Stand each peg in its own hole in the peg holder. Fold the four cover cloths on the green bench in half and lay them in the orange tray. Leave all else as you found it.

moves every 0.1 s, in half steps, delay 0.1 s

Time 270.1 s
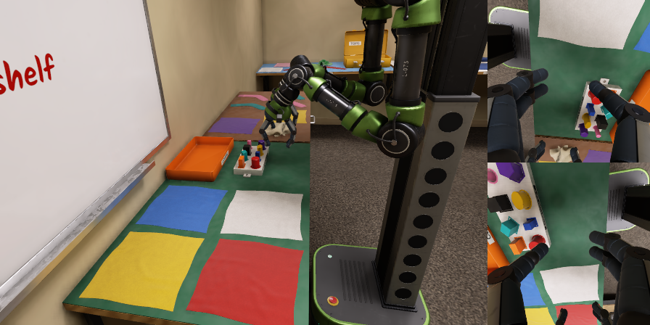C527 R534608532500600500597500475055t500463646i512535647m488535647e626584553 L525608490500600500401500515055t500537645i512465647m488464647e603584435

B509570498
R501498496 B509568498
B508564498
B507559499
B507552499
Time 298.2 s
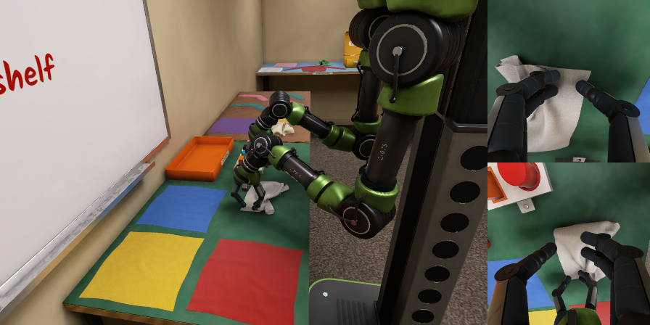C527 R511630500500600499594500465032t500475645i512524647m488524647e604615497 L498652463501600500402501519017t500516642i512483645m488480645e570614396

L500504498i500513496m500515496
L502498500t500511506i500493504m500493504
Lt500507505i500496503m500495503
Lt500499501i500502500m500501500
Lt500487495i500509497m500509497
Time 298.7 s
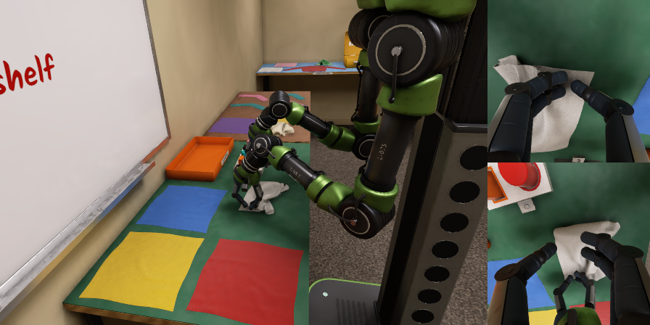C527 R511630500500600499594500465032t500475645i512524647m488524647e604615497 L498652463500600500402500519005t500511643i512490644m488489644e570614396

Lt500488495i500509497
Lt500511505i500491504m500492504
Lt500517506i500486504m500487504
Lt500511505i500492503m500492503
L502504498t500506502i500494502m500495502
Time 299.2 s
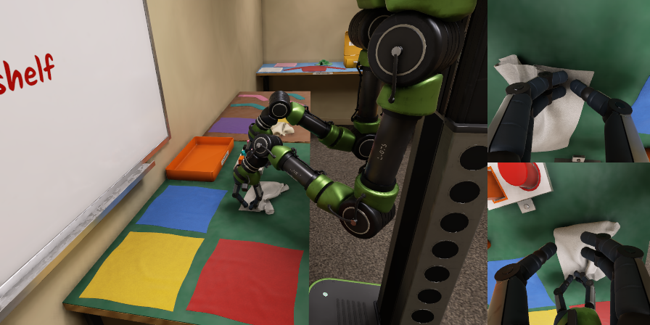C527 R511630500500600499594500465032t500475645i512524647m488524647e604615497 L498652463500600500402500519008t500512644i512488645m488488645e570614396

L502508498t500502502i500499502m500499502
Lt500498501i500502501m500503501
Li500503501
Lt500496500i500504500m500504500
Lt500495500i500505500m500505500
L502508498t500499500i500501500m500503500
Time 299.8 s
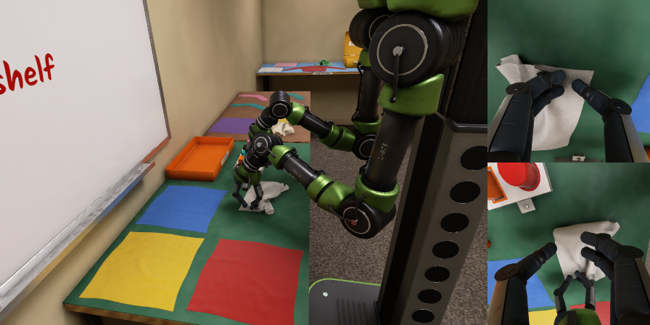C527 R511630500500600499594500465032t500475645i512524647m488524647e604615497 L498652463500600500402500519008t500513645i512488647m488487647e570614396

Lt500492496i500508497m500508497
Lt500482491i500516493m500516493
Lt500475485i500522489m500522489
Lt500482489i500516492
Lm500516493
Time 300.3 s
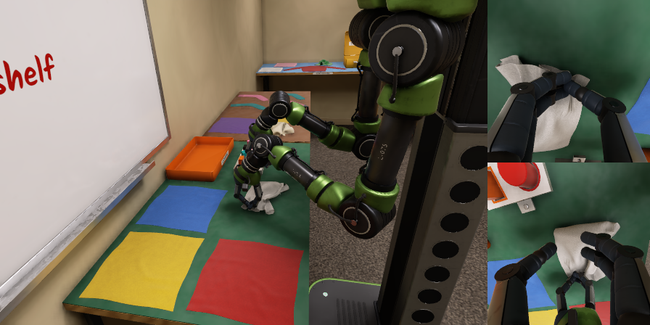C527 R511630500500600499594500465032t500475645i512524647m488524647e604615497 L498652463500600500402500519000t500501641i512496644m488495644e570614396

Lm500515493
L500504500
hold
hold
hold
hold
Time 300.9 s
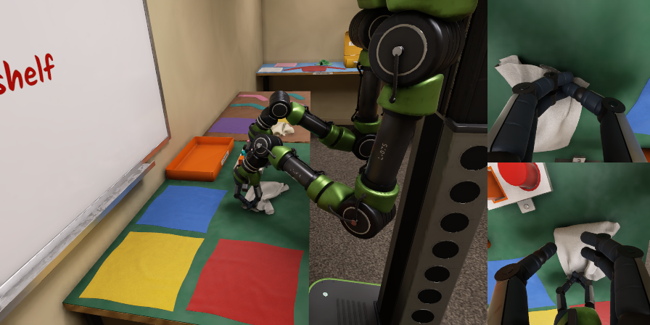C527 R511630500500600499594500465032t500475645i512524647m488524647e604615497 L498652463500600500402500519000t500500640i512497643m488495644e570614396

hold
L502500500
L502498498
L502494498
L502488498
L502482500m500514493
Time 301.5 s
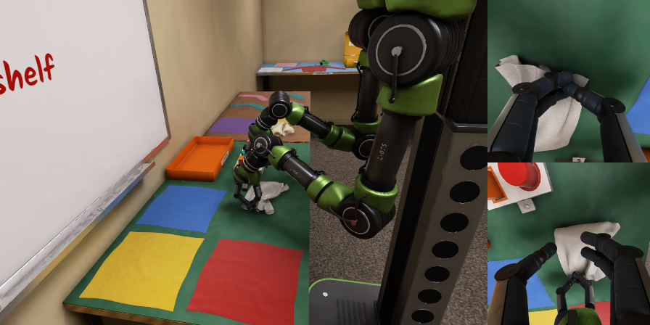C527 R511630500500600499594500465032t500475645i512524647m488524647e604615497 L498652463500600500402500519000t500500640i512497643m488497644e570614396

L502480500
L500478500
L500478500
L500478500
L502480500
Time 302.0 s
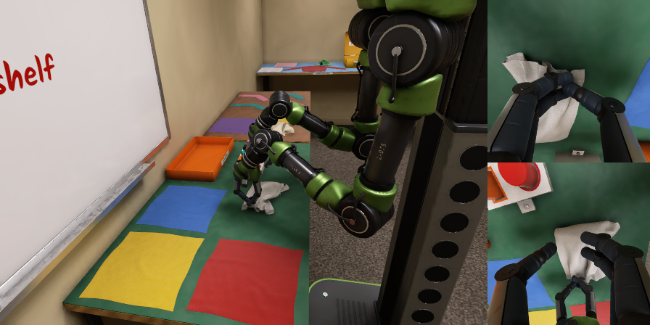C527 R511630500500600499594500465032t500475645i512524647m488524647e604615497 L498648463500600500402500519000t500500640i512497643m488497644e569614396

L502484500
L502488500
hold
hold
hold
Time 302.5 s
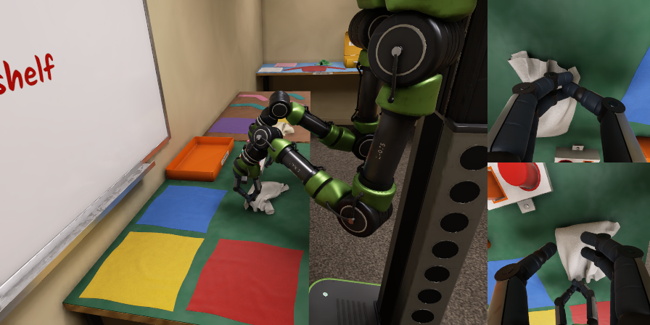C527 R511630500500600499594500465032t500475645i512524647m488524647e604615497 L498645463500600500402500519000t500500640i512497643m488497644e569614397

L501498494
L498498490
L496498480500498500500
L492498473
L490498465500496500500
L489498459
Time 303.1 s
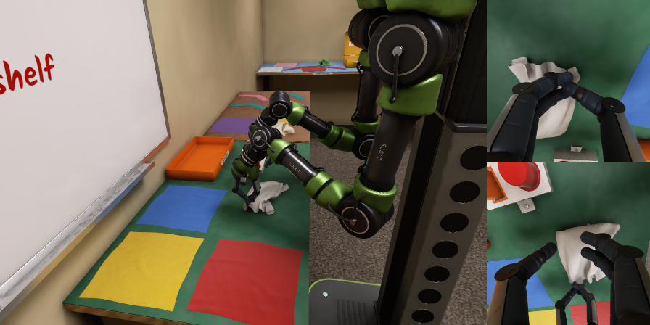C527 R511630500500600499594500465032t500475645i512524647m488524647e604615497 L497645460500600500402500518000t500500640i512497643m488497644e569614396

L488496455500496500500i500514493
L486496454500496500500
L487496460t500506505i500499503m500499503
hold
Lt500504504
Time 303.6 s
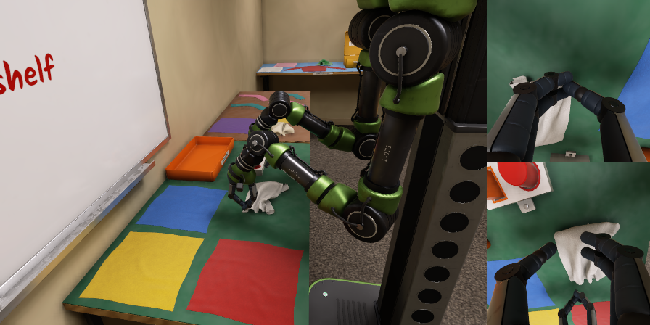C527 R511630500500600499594500465032t500475645i512524647m488524647e604615497 L494645451501600500401501515000t500503642i512496645m488496646e571615393

Lt500495498i500506497m500506497
Lt500493497i500507497m500508497
Lt500497499i500504498m500504498
Lt500510504i500491504m500491504
Lt500531509i500468508m500470507
Lt500553507i500441504m500443504
Lt500558499i500448500m500443498
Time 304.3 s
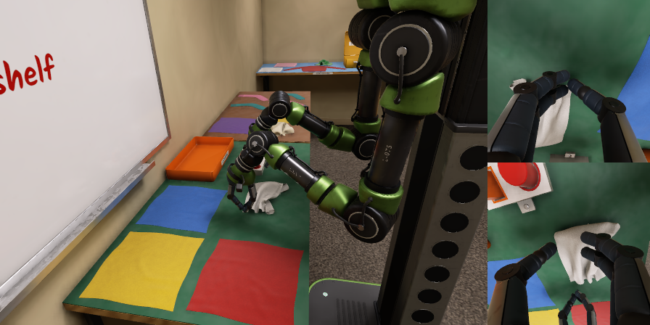C527 R511630500500600499594500465032t500475645i512524647m488524647e604615497 L493645451500600500401500515009t500513648i512487650m488487650e572615393

Lt500536496i500459493m500464496
Lt500524494m500477494
Lt500512496i500488496
hold
Lt500502499i500498499m500498499
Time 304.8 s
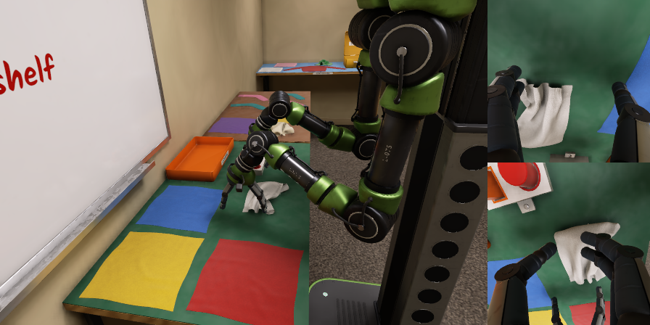C527 R511630500500600499594500465032t500475645i512524647m488524647e604615497 L493645451500600500401500515126t500572647i512429648m488429648e572615393

hold
Lt500497500i500502500m500502500
L504498501t500494502i500505501m500505501
L505498503t500496500i500504500m500504500
L507498505t500497499i500504499m500503499
L505498505i500503499m500502499
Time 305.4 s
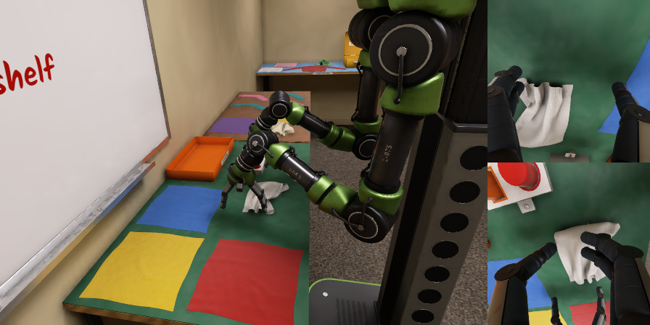C527 R511630500500600499594500465032t500475645i512524647m488524647e604615497 L494645451500600500401500515121t500569647i512431647m488431648e572615393

L505498505500502500500t500497499i500503499m500503499
L505498505t500496500i500505500m500504500
L507498505t500495500m500504500
Lt500495501i500504501m500503501
L507498503t500499500i500501500m500501500
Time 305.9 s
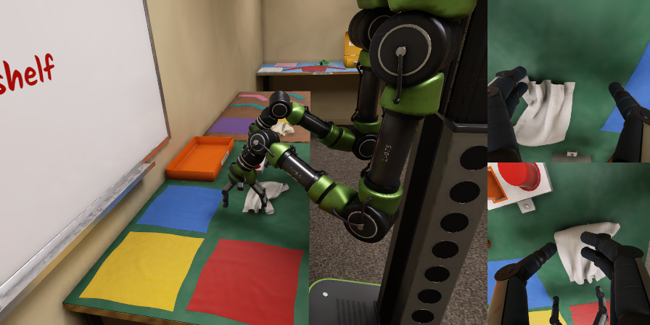C527 R511630500500600499594500465032t500475645i512524647m488524647e604615497 L495644452500600500401500516110t500564646i512438647m488436647e572615393

L505500505t500496500i500505500m500504500
L505500505
L505498505t500496500i500504500m500508500
L507498505t500496500i500505500m500504500
L507498505500502500500t500496500m500504500
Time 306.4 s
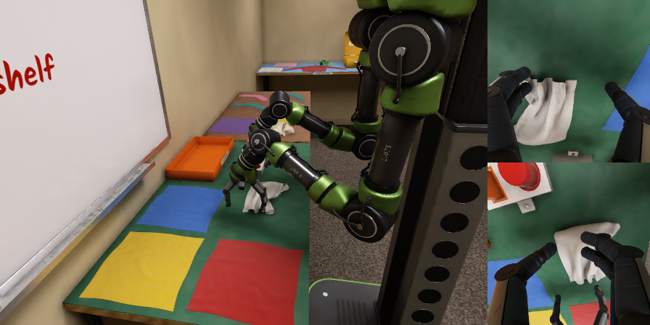C527 R511630500500600499594500465032t500475645i512524647m488524647e604615497 L495644453500600500401501516099t500559646i512443647m488443647e572615393

L507498505t500496500i500505500m500504500
L505498503t500496500i500505500
L505498505t500496500i500505500m500504500
L505498505t500491500i500505500m500509500
L505498505t500496500i500505500m500504500
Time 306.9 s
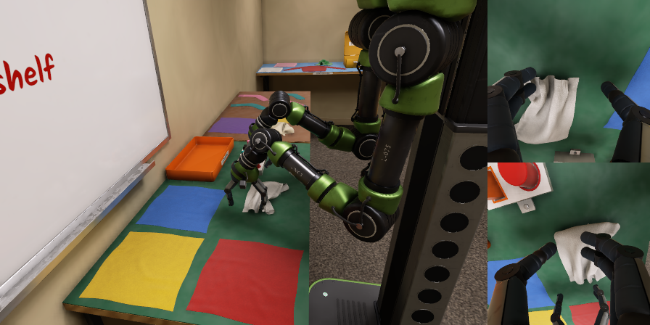C527 R511630500500600499594500465032t500475645i512524647m488524647e604615497 L496644454501600500401501517087t500553646i512450647m488448647e572615393

L505498503t500496500i500505500m500504500
L505498503t500496500i500505500m500504500
L507498505502502500500t500491500i500505500m500509500
Lt500496500i500505500m500504500
L507498505t500496500i500505500m500505500
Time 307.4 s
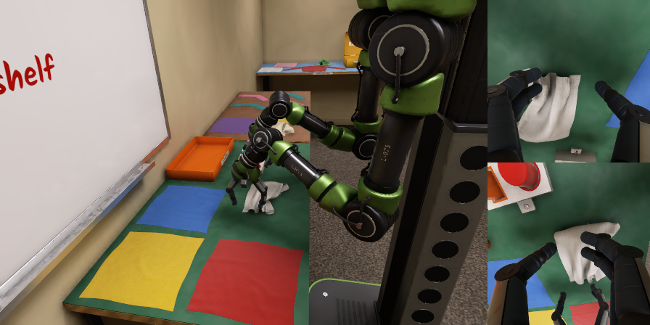C527 R511630500500600499594500465032t500475645i512524647m488524647e604615497 L497644455501600500402501518069t500543646i512457647m488458647e572615393

Lt500495500i500505500m500505500
L507500505i500505500
L505498505t500495500i500505500m500505500
L505498505t500495500i500505500m500505500
L505498505500502502500t500495500i500505500m500505500
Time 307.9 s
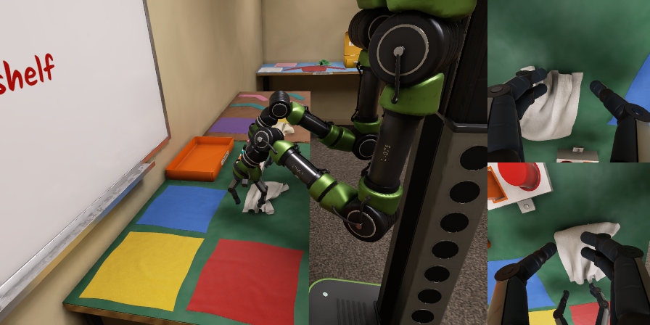C527 R511630500500600499594500465032t500475645i512524647m488524647e604615497 L498644456501600500402501518056t500537646i512464647m488464647e572615393

L507498505t500495500i500505500m500505500
Lt500494500i500505500m500506500
L505498503t500494500i500505500m500506500
Lt500497499i500502499m500502499
L504500501t500492498i500507499m500507499
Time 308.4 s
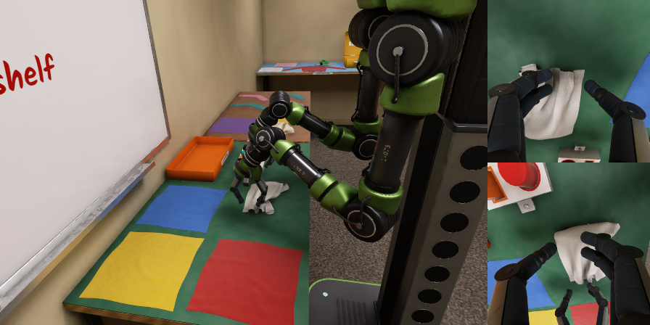C527 R511630500500600499594500465032t500475645i512524647m488524647e604615497 L499644457500600500402500519041t500529646i512471647m488471647e572615393

Lt500498500i500501500m500502500
Lt500495499i500504500m500505499
L502498500t500502500i500500501m500499500
Lt500502500
Lt500503501i500499500
Lt500501501m500500501
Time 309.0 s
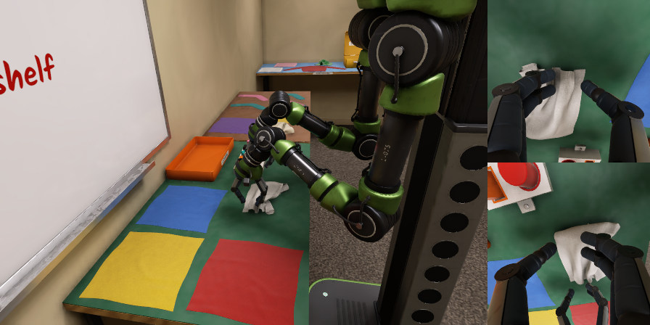C527 R511630500500600499594500465032t500475645i512524647m488524647e604615497 L499644457500600500402500519034t500526645i512474647m488475646e572615393

L502500502
L503504503t500498500i500502500m500501500
L504508507t500497499m500502499
L505514511498500500500t500499500i500501500m500502500
L505518513t500498500i500501500m500502500
L505520511t500500501m500501500
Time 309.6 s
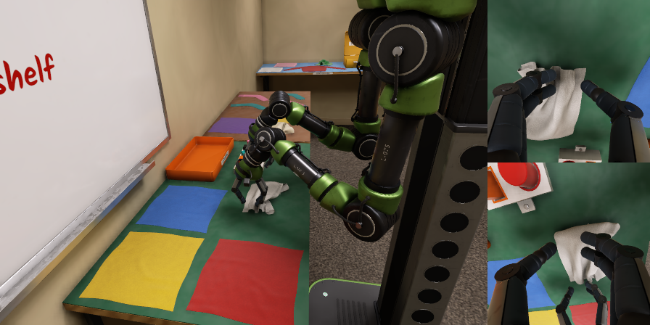C527 R511630500500600499594500465032t500475645i512524647m488524647e604615497 L500645458500600500402500519032t500525645i512476647m488476646e572615393

L504520507
L503520503
L502518500
L502518498t500500499
L502514498
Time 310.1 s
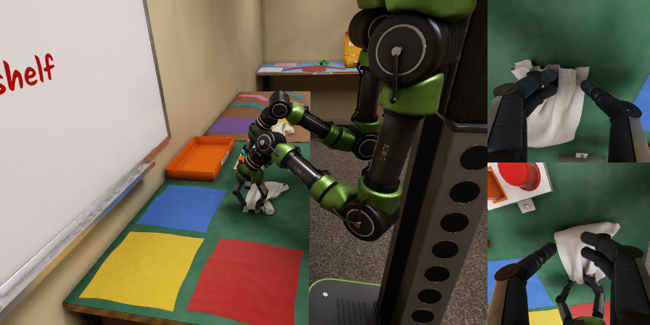C527 R511630500500600499594500465032t500475645i512524647m488524647e604615497 L500649460500600499402500519032t500525646i512476646m488477646e572615394

L502512500
hold
hold
hold
hold
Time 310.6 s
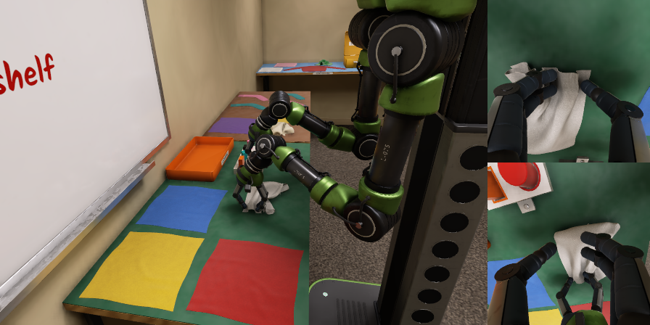C527 R511630500500600499594500465032t500475645i512524647m488524647e604615497 L500652460500600500402500519031t500525645i512476646m488477646e572615393

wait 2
L502500500t500499500i500501500m500501500
L502502500t500496500i500505500m500505500
hold
L502504498t500496500i500505500
Lt500496500i500505500m500505500
L500502498t500496500i500505500m500505500
Lt500496500i500501500
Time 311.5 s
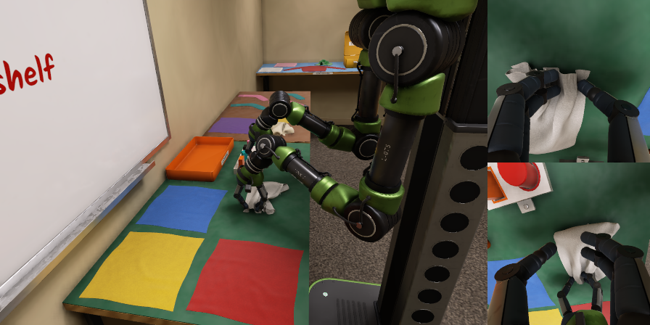C527 R511630500500600499594500465032t500475645i512524647m488524647e604615497 L500652460500600500402500519022t500520645i512479647m488483646e572615393

Lt500496500m500505500
L500502500t500496500m500505500
L500500500t500496500m500505500
Lt500496500m500505500
Lt500495500m500505500
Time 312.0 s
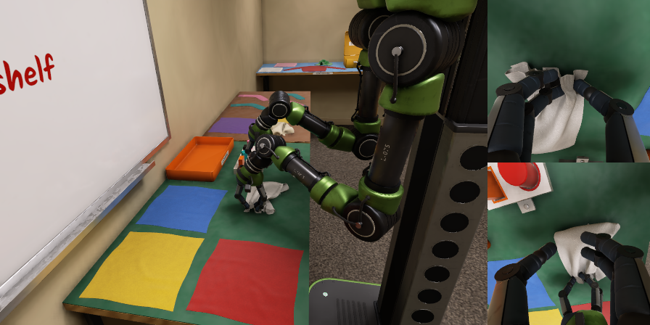C527 R511630500500600499594500465032t500475645i512524647m488524647e604615497 L500652460500600499402500519014t500514645i512478647m488489647e572615393

L502502498t500495500m500506500
Lt500495500m500506499
Lt500495500m500502499
L500502498t500495500
Lt500495500
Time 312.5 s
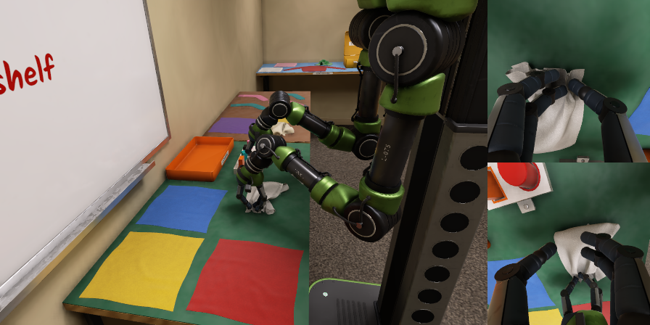C527 R511630500500600499594500465032t500475645i512524647m488524647e604615497 L500652460500600500402500519005t500508645i512479647m488492647e572615393

Lt500495500
Lt500499499i500502499m500502499
Lt500495498i500505499m500505499
Lt500493496i500507498m500507497
Lm500506498
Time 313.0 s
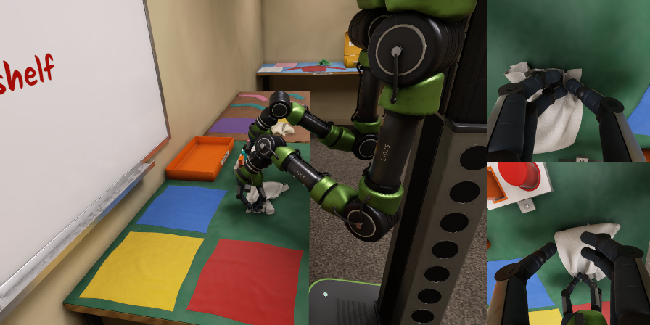C527 R511630500500600499594500465032t500475645i512524647m488524647e604615497 L500652460500600500402500519001t500505645i512482646m488492647e572615393

hold
L502500500i500501500m500506498
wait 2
L502498500
L502496498
L502492498
L500486498
L499482496
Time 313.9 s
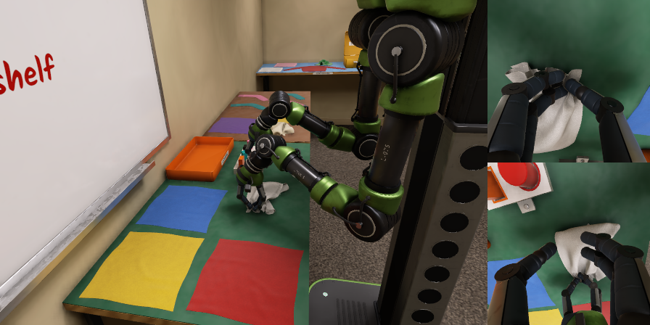C527 R511630500500600499594500465032t500475645i512524647m488524647e604615497 L500651460500600500402500519000t500504645i512486645m488492647e572615393

L497478497
L497478495
L497478495
L495482489
L494484483502498500500
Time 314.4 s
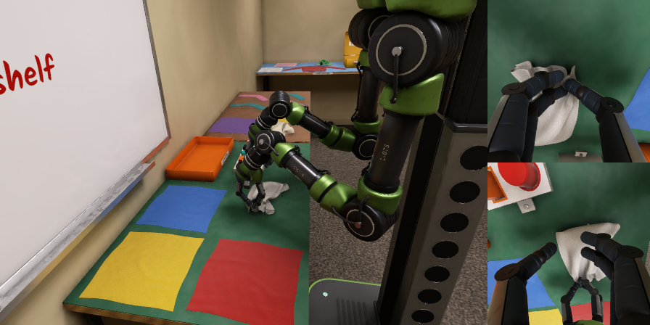C527 R511630500500600499594500465032t500475645i512524647m488524647e604615497 L499647459500600500402500519000t500504645i512486645m488492647e572615394

L491488475
L489492470500496500500
L486496466
L486496464500496500500
L486496464500496500500
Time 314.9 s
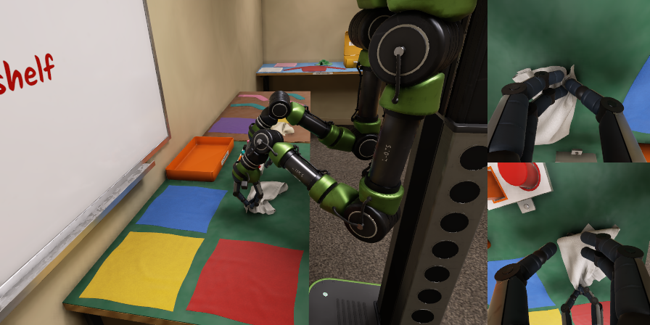C527 R511630500500600499594500465032t500475645i512524647m488524647e604615497 L497645455500600500401500517000t500504645i512486645m488492647e572615393

L486496464500496500500
L486496464500496500500
L486496462500496500500
L486496462
L486498462498496500500
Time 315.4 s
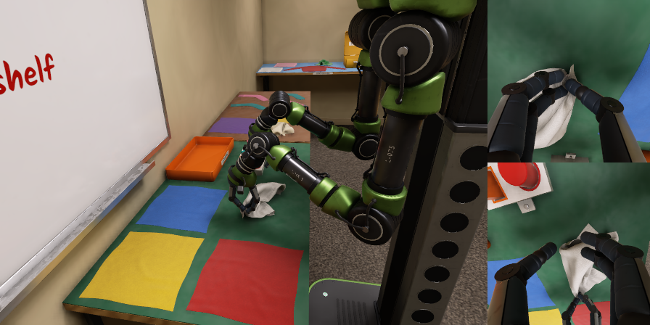C527 R511630500500600499594500465032t500475645i512524647m488524647e604615497 L494645447501600500401501515000t500504645i512486645m488492647e573615391

L486498464498496500500
L486498464
L486496464500496500500
L486496462500496502500
L486496462
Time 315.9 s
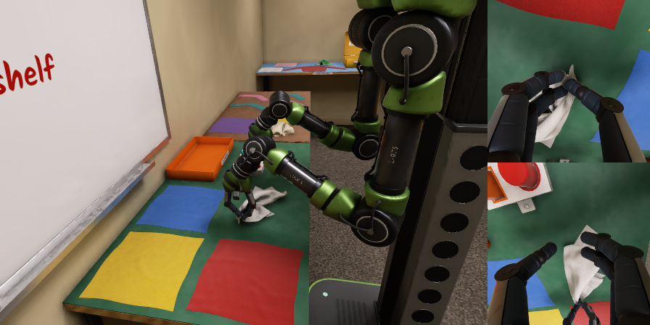C527 R511630500500600499594500465032t500475645i512524647m488524647e604615497 L491644440501600500401501512000t500504645i512486645m488492647e574615390

L486496464500496500500
L488496466500496500500
L489496470
L493498477
L495498485
